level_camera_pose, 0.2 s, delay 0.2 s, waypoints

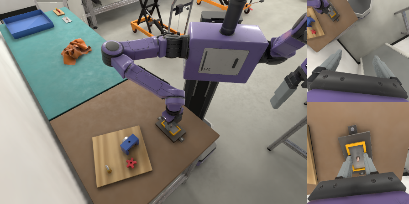R 92 746 458, 0 100 0, 77 0 64, 36. L 355 327 262, 0 100 0, 100 0 -10, 94. Base. Camera 787, 0 78 63, 100 -1 0
R523687365500600500577500564036 L589582316500600500600500490094 B500500500

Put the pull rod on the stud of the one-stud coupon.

R516675359500600500562500578036
